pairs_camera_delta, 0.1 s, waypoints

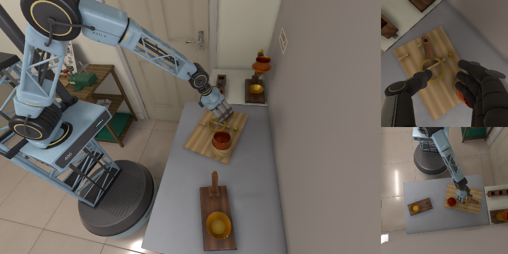R 156 -83 922, 47 45 75, 48 58 -65, 57, tips 0 -41 176, 30 39 178, 0 39 178, -30 39 178. Base. Camera 846, -9 -64 -76

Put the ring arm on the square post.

position x=+44 y=-32 z=+71 rotation rx=-5.5 ry=-15.5 rz=+2.2 grip=+1 thumb thumb_x=+0 thumb_y=+0 thumb_z=+0 index index_x=+0 index_y=-1 index_z=+0 middle middle_x=+0 middle_y=+1 middle_z=+0 ring ring_x=+0 ring_y=+0 ring_z=+0 | base forward=+0 left=+0 turn_left=+0.0
